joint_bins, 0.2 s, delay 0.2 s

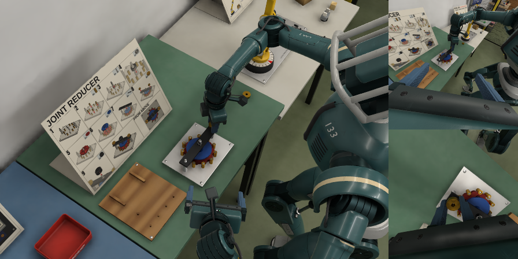R joints 74 33 -82 103 -103 93 -138, 434 -109 81, -1 -1 -100, -45 89 -1, 29. L joints 23 61 12 114 -57 93 -42, 368 266 321, 13 -85 -51, -99 -13 -3, 110. Torso joints 380. Base. Camera 340 815 1363, 10 -57 -82, -97 -23 4

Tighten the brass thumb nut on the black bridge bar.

123 127 134 129 124 132 215 55 128 128 128 128 128 128 128 255 128 128 128 128
